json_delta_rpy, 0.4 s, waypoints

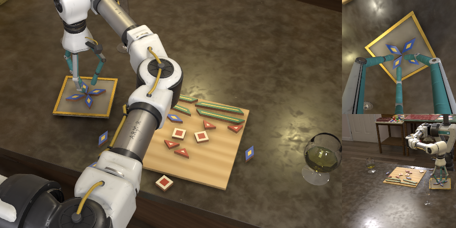R 620 149 871, 0 0 -100, -70 71 0, 32, tips 0 -23 200, 20 11 199, -20 12 200. Base. Camera -238 -502 1820, 64 28 -72, 40 -92 0

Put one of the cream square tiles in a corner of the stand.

{"arm": {"position": {"x": -88.1, "y": -140.4, "z": 7.4}, "rotation": {"roll": -0.1, "pitch": 0.2, "yaw": 18.7}, "thumb": {"thumb_x": 0.0, "thumb_y": 0.5, "thumb_z": 0.0}, "index": {"index_x": 0.0, "index_y": 0.2, "index_z": 0.0}, "middle": {"middle_x": 0.3, "middle_y": -0.3, "middle_z": -0.1}}, "base": {"forward": -0.1, "left": 0.0, "turn_left": 0.0}}
